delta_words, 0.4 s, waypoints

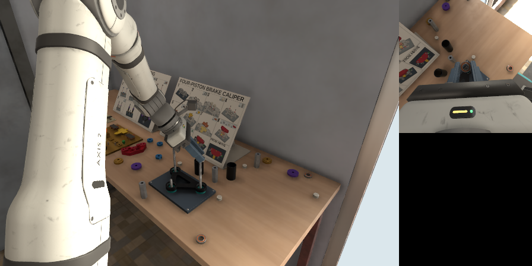R -5 421 646, 60 80 1, 2 0 -100, 25. Base. Camera 571, -1 47 88, 100 1 0

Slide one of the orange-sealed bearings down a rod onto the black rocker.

R left 1 down 37 close 25 B500500500
